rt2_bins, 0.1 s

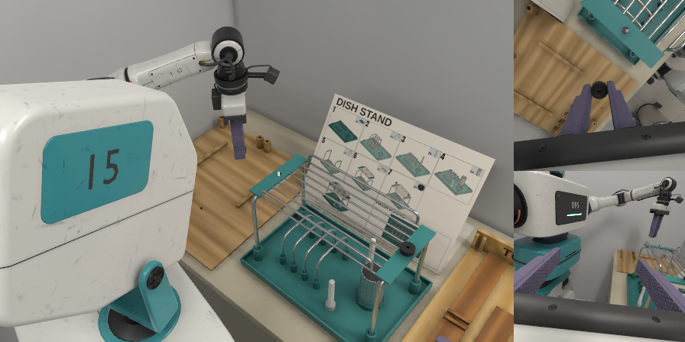R 340 -246 326, -34 94 -7, 94 34 -2, 128. L 454 378 274, 0 0 -100, -54 -84 0, 26. Base. Camera 29 -368 990, 39 62 -68, 81 -58 -7

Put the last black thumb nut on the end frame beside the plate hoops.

0 128 128 128 128 128 128 0 134 115 132 128 128 141 255 128 128 128
